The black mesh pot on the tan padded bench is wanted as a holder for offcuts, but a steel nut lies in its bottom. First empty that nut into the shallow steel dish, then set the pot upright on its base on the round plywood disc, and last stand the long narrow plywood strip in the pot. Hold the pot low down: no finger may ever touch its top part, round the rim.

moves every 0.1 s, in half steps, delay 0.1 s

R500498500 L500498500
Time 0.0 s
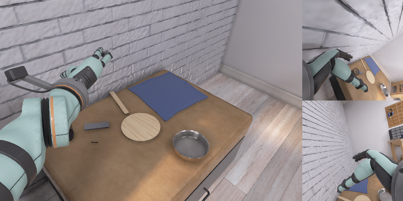C539 R467563358461533586579464549080t513490603i518589604m503590605e452543240 L356580359595524521528467410080t513510603i518411604m503411605e282554267

R500500500 L500500500
R500508500e500508500 L500508500e503510498
R500520500e501518502 L500520500e507522496
R498530501e501526502 L498530501e507532496
R499536503498500501500e501530502 L498536501e505538497
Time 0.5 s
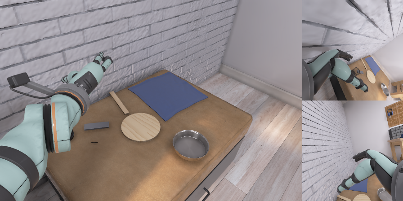C539 R467567358462533586579464549080t513490603i518589604m503590605e452545240 L356584359595525521528467410080t513510603i518411604m503411605e282557267

R501546502e504532502 L500546500497500499500e505542497
R500552500e505532504 L500554500e504542500
R500546500e503530505 L500546500e504540500
R500538500e502530503 L500538500e503538498
R499536498499500498500e502528503 L499538498e502538499
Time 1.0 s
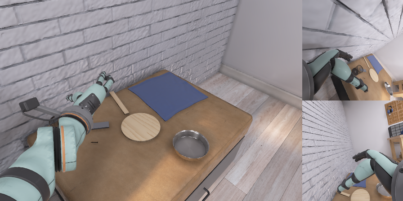C539 R467580358461534586579464550080t513490603i518589604m503590605e453553241 L356597359595525520528466410080t513510603i518411604m503411605e284567267

R499540498e502530503 L499540498e502538499
R498540501e503530505 L500540500e502540499
R498536501e502530503 L500536500e502540499
R500538500e502530503 L500538500e502540499
R502540499e503528505 L500540500e503540501
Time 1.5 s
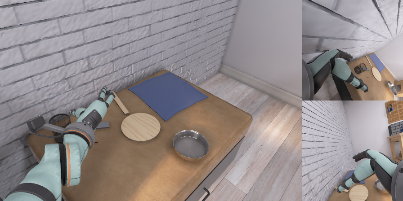C539 R467592358462535586579464550080t513490603i518589604m503590605e454562242 L356609359595525520528466410080t513510603i518411604m503411605e284578266

R499540498e503528505 L500540500e503538501
R499538498e501526506 L501538497e502536499
R500538500e503526505 L501538497500500500500e502536499
R500534500e503524505 L499534498e502536499
R499534498e501524506 L500534500e502536499
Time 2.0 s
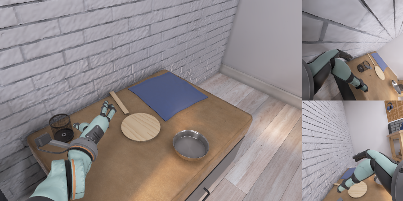C539 R467603358462535586579464550080t513490603i518589604m503590605e454569243 L356621359595525520528465411080t513510603i518411604m503411605e285589266

R499534498e501524506 L500534500e501536502
R499536498e504524507 L500536500e500536500
R499536498e505522509 L499536498e500536500
R500536500e503524510 L499536498e500536500
R500536500e503524510 L500536500e503536501
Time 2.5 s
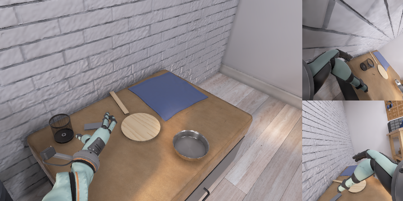C539 R467614358462535586579464550080t513490603i518589604m503590605e455576245 L356631359595525520528465411080t513510603i518411604m503411605e285599266

R499532498503500501500e503520510 L500532500502500499500e503534501
R501524497e503514510 L499524498e503530498
R501514497e502508508 L499514498502500499500e502524496
R499502498503500501500e503504505 L500502500
R499498498e503502501 L502498499503500501500
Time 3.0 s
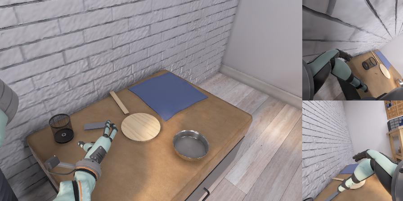C539 R467621358461534586579464550080t513490603i518589604m503590605e456580247 L356639359595525520528466410080t513510603i518411604m503411605e286607265

L501498497
hold
hold
hold
Rt500498500i500502499m500501500
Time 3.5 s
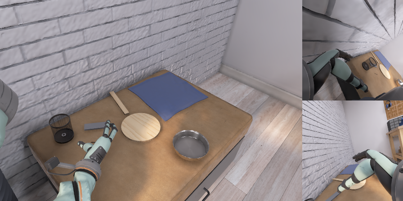C539 R467621358461533586579464549080t513490603i518589604m503590605e456580248 L356638359595525521528467410080t513510603i518411604m503411605e286607265

Rt500493497i500509496m500505498
Rt500486493i500516491m500513493
Rt499483489i500519488m500516489
Rt500486489i500514489m500515488
Rt500491492i500510491m500510492
Ri500506493m500506495
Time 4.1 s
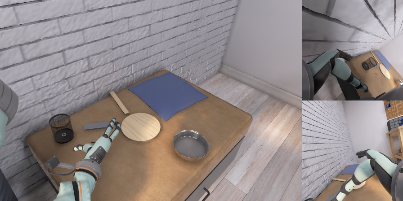C539 R467621358461533586579464549080t512471592i518607594m503607594e456580248 L356638359595525521528467410080t513510603i518411604m503411605e286607265

Ri500502497
Rt501500500i500496503m500499501
R496504505500496500500t500504504i500494505m500495504
R492514514498492501500i500494504
R487530529498484504500t500504503i500496503m500495504
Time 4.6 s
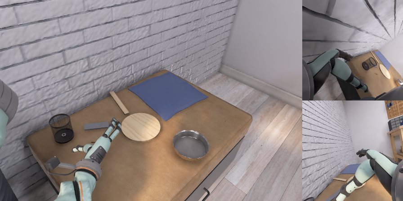C539 R466622359460533585578464551080t513471592i518606593m503608593e457580248 L356638359595525521528467410080t513510603i518411604m503411605e286607265

R480546545496474505500
R472558559492466507500t500502501m500498502
R468568568490462506500t500502501m500499500
R467572573487462505500t500504502i500494503m500497501
R465570574486462504500t500501500i500499500m500499500
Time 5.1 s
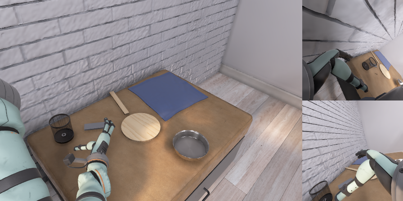C539 R458638374436534568562471573080t513475594i518603595m503604596e477591264 L356638359595525521528467410080t513510603i518411604m503411605e286607265

R463568575486462504500t500503502i500497502m500498501
R463566578483460503500t500509505i500494503m500496502
R461564579479460501500t500513506i500491504m500495502
R461562579477462497500t500497498i500504498m500502499
R463556575478466494500
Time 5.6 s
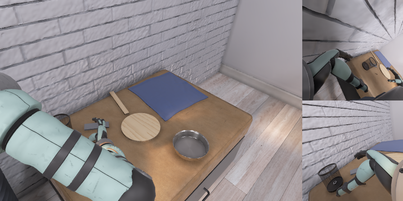C539 R447658394415539535531486594080t513485600i518594600m503599598e497599302 L356638359595525521528467410080t513510603i518411604m503411605e286607265

R467548566478470494500
R476534549484476496500t500496498
R484520533490484494500
R491508517492492495500
R496500505
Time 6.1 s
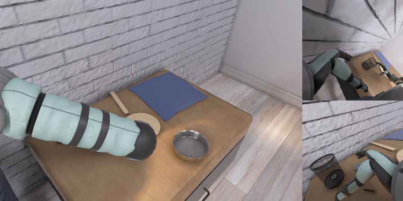C539 R440669408411545509510499600080t513476595i518603596m503603596e498599334 L356638359595525521528467410080t513510603i518411604m503411605e286607265

hold
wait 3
R497496499
R496494498
L499498498
hold
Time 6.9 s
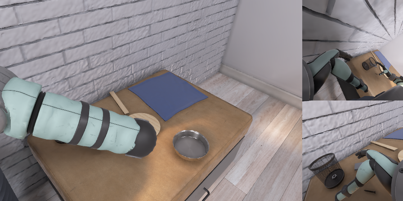C539 R439669408411546508509500600080t513476595i518603596m503603596e498598335 L356638359595525521528467410080t513510603i518411604m503411605e286607265

hold
R488500500t500503502i500495503m500497502
R473508502t500509506i500494504m500491506
R455516503t500510506i500494504m500490507
R440522505501498502500i500495503m500496503
R434522507i500496502m500498501
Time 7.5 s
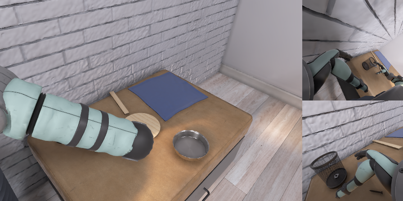C539 R434671408411545508509500600080t512482600i518598599m503596601e496602336 L356638359595525521528467410080t513510603i518411604m503411605e286607265

R438520505t500503500i500492503m500497500
R446514504t500494497i500498501m500498501
R457508502t501500500i500499501
R470502501t500510503i500495502m500497501
R481498500t500501501i500500501m500500501
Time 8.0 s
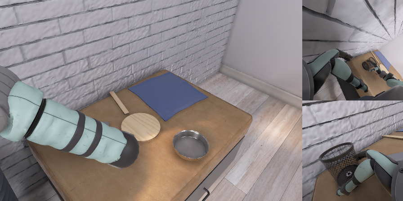C539 R418677410411545507508500600080t513483600i518592602m503593603e488612337 L356638359595525521528467410080t513510603i518411604m503411605e286607265

R491498501t500506502i500496501m500498501
Rt500496499i500503499m500501500
R499496498
Rt500496499i500503499
Rt500501501i500498501m500498501
Rt500505502i500495502m500496501
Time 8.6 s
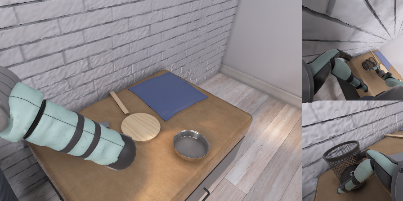C539 R416677410411545508508500600080t513487602i518592603m503592604e486613337 L356638359595525521528467410080t513510603i518411604m503411605e286607265

R497496499t500506502i500495502m500496501
Rt500501500i500498501m500496501
Ri500502500m500495501
Rm500494500
Rm500495500
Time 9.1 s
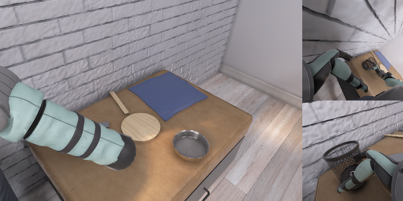C539 R416677410411545508508500600080t512488603i518590604m503587605e486614337 L356638359595525521528467410080t513510603i518411604m503411605e286607265

Rm500495500
Rm500495500
Rm500495500
Ri500498500m500499500
Rt500509502i500494502m500498500
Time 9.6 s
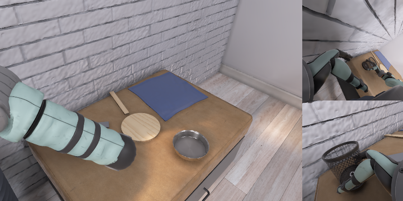C539 R416677410411545508508500600080t513488602i517590604m504580605e486614337 L356638359595525521528467410080t513510603i518411604m503411605e286607265

Rt500517504i500490503m500495500
Rt500522504i500488503m500493500
Rm500492500
Rt501524504i500484502m500487499
Ri500485502
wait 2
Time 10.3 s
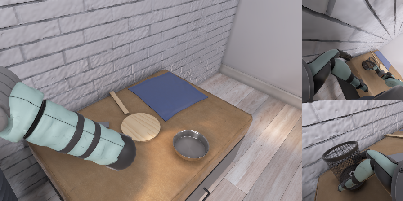C539 R416677410411545507508500600077t513492604i517582606m504580605e486613337 L356638359595525521528467410080t513510603i518411604m503411605e286607265

R500488500i500490502m500486499
R502478499
R509466495500502496500
R523456491498506492500
R549458485493512488500
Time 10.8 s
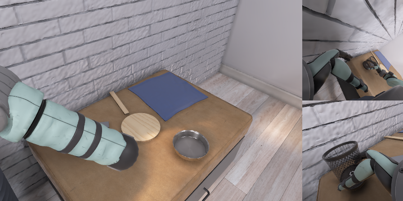C539 R417673410412546508509500600075t513494604i517583606m503580605e489612335 L356638359595525521528467410080t513510603i518411604m503411605e286607265

R573466478493518484500t499521503i500488502m501485499
R590476472491522477500
R603482469487524475500
R607484469486526473500
R605484470488526472500
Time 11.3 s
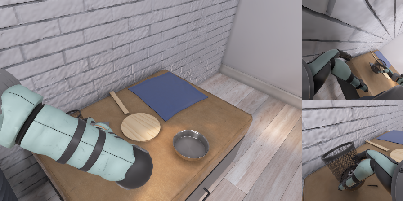C539 R438666404424562518527505596076t512493604i518583606m503581606e497603318 L356638359595525521528467410080t513510603i518411604m503411605e286607265

R605484470488526472500e513464448
R607484469488526472500e513462455
R607486469488526472500
R605486470487526470500t501521503i499489501
R606486472487526470500
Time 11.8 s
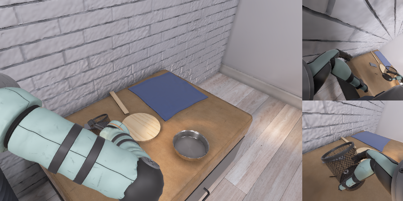C539 R468663396448582524550506586076t512493604i518583606m504581606e501593303 L356638359595525521528467410080t513510603i518411604m503411605e286607265

R608486471486526473500
R606486472486528473500
R606486472487528470500e502484487
R605486470487526470500e503484493
R608486471487526470500e503488498
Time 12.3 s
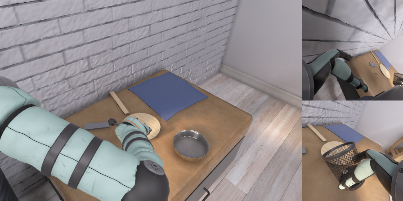C539 R499660389477595522571500571075t513494604i517582606m503581606e502585296 L356638359595525521528467410080t513510603i518411604m503411605e286607265

R608486471487526470500e504492502
R606486472487526470500e502500508
R606488472487528470500e503504512
R608490471487528470500
R607496473487526470500
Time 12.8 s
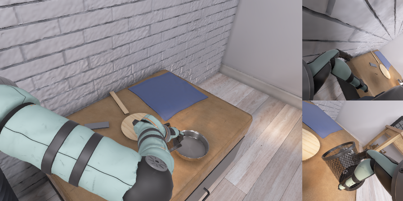C539 R529657381507599512584487552075t513494604i517582606m503581606e503582297 L356638359595525521528467410080t513510603i518411604m503411605e286607265

R606502474485526471500
R599510474486524473500e498532536
R588516476489522474500e496534540
R562514484493516481500
R538508489495510487500
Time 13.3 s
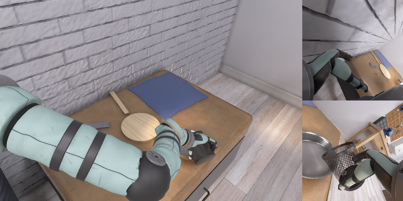C539 R558660374532595496589471535075t513494604i517582606m503581606e503589304 L356638359595525521528467410080t513510603i518411604m503411605e286607265

R518504491
hold
hold
Rt499519503m500484499
R498494501499500498500
R497494502495498496500
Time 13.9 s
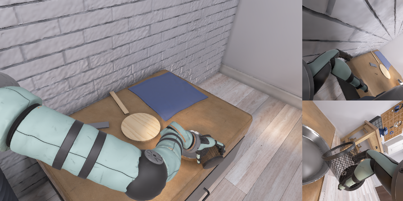C539 R563661372537593493589467532075t513494604i517582606m503581606e502592307 L356638359595525521528467410080t513510603i518411604m503411605e286607265

R493492504490496494500
R490490506478494490500
R485488509470492485500
R485486514466492483500
R486486515465496484500
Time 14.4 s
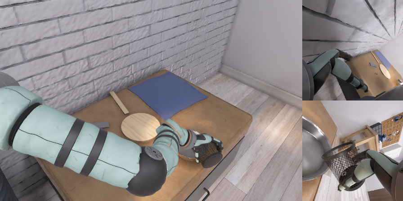C539 R561660374545587481584465541076t513492604i517582606m503580606e502592310 L356638359595525521528467410080t513510603i518411604m503411605e286607265

R488484519463498485500
R489482521462500483500
R487482522464500482500e493518551
R488482523465500484500
R488484523465500484500t498521503i500491502
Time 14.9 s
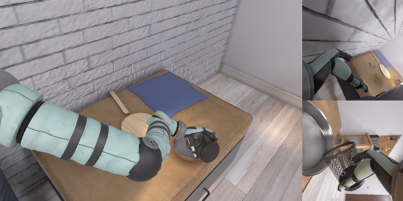C539 R559656378559567454578469555076t513492604i517582606m503580606e501597321 L356638359595525521528467410080t513510603i518411604m503411605e286607265

R487486522466500485500
R490488518474500488500
R493492511483500491500
hold
R497494499497500499500
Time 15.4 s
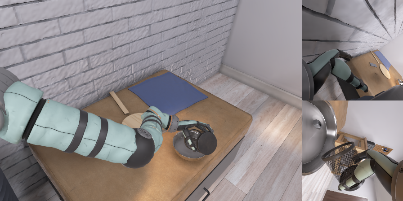C539 R557653383566545439574475562075t512494604i517583606m503581606e497602331 L356638359595525521528467410080t513510603i518411604m503411605e286607265

hold
R499496498
R499496498503500501500
R492492502508500502500
R486486508515500505500
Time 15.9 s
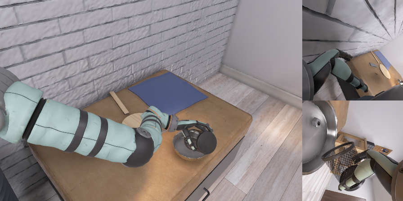C539 R556653383566544439574476562075t512494604i517583606m503581606e497602331 L356638359595525521528467410080t513510603i518411604m503411605e286607265

R474482515525500511500
R463480524537502515500
R456486528545502517500
R451492531551502519500e498506480
R451496531553502519500t499518503m501484499
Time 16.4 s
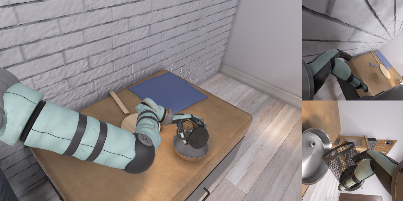C539 R548651389559566454578468554075t512494604i517583606m503581606e497602327 L356638359595525521528467410080t513510603i518411604m503411605e286607265

R451500531553502522500
R451504531553500522500
R450504530552500520500
R450504530553502519500e486520480
R451508531554502521500
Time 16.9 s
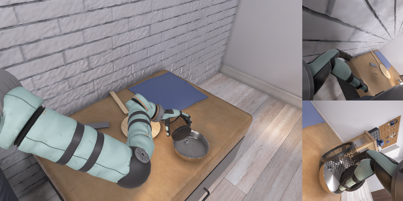C539 R534653400542591493586463535077t511492604i517582606m503580606e495607320 L356638359595525521528467410080t513510603i518411604m503411605e286607265

R451512531553500522500
R450514530552500520500
R450516530553500519500e472528484
R453518530554502521500t501520503e470528488
R451520531553502522500e464534491
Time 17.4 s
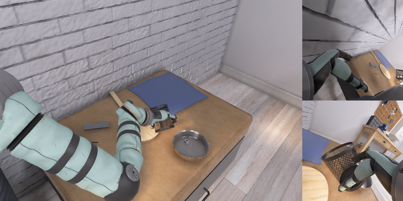C539 R520658410523589539593468516077t511492604i517582606m503580606e489613315 L356638359595525521528467410080t513510603i518411604m503411605e286607265

R448522531552500520500e457538495
R448522531553500519500e447542497
R451522531554500521500e423554504
R456524531552500520500e404562511
R458526527545502517500e396556520
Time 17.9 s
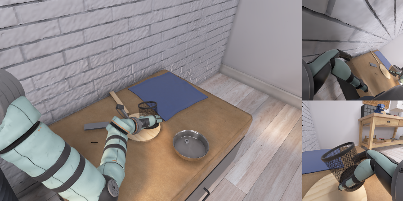C539 R506663420508562578599484503075t512493604i517582606m503580606e475625313 L356638359595525521528467410080t513510603i518411604m503411605e286607265

R466530520535502512500e405542528
R475532513523500507500e422528530
R485530506512500505500e448518526
R494524501e470510520
R499516498
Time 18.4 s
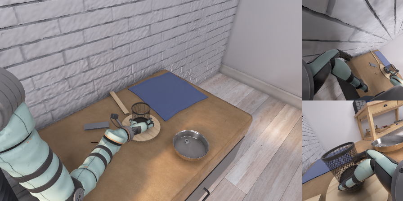C539 R499671426502539592600495499075t512493604i517582606m503580606e453635319 L356638359595525521528467410080t513510603i518411604m503411605e286607265

R499506498
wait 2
R499498498t500514503i499494501m500489500
Rt500505501i500498500m500496500
R501498497t499500500i500501500m500501500
R501498497t500499500i500501500m500501500
R500496493i500501500m500501500
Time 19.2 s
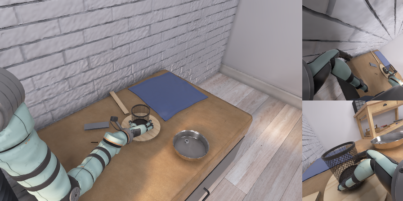C539 R498674426503539592600495499078t513492604i518583606m504581606e451635320 L356638359595525521528467410080t513510603i518411604m503411605e286607265

R500494484t500499500i500501500m500502500
R499486468t499497498i500505498m500507499
R499476452t499491495i500512494m500516495
R499468440t500487492i500517490m500517492
R499466436t501491494i500515491
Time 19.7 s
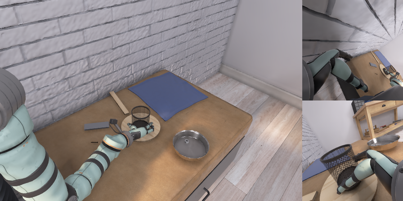C539 R498672419503539592600495499080t512486601i518588604m504589605e451635313 L356638359595525521528467410080t513510603i518411604m503411605e286607265

R499470447t500495497i500510494e506486443
R500478465t500498499i500505496
R501488483i500503497
Rt500500499i500503497
R499496498
